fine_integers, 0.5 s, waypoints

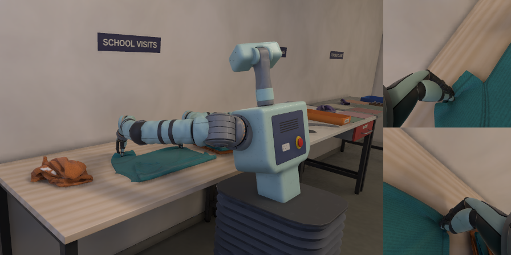R 657 -137 814, 0 0 -100, 90 -43 0, 0, tips 11 36 104, 17 36 103, 3 44 106. L 736 190 814, 0 0 -100, -98 20 0, 0, tips 13 -37 105, 18 -43 106, 3 -41 106. Base. Camera -547 1063 1336, 67 -71 -24, -72 -69 5
65697,-13737,81368,26595,16695,57,0,1099,3650,10432,1747,3551,10300,296,4424,10555,73560,19031,81416,19827,-24364,18,0,1258,-3695,10519,1838,-4257,10553,272,-4077,10571,0,0,0

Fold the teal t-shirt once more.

64968,-13814,82260,25561,17217,554,0,1799,7351,8132,1400,1606,8956,451,2920,9707,72185,19039,83818,20586,-24353,807,40,1925,-7854,7907,1457,-1790,9093,476,-2718,9669,30,-2,-1
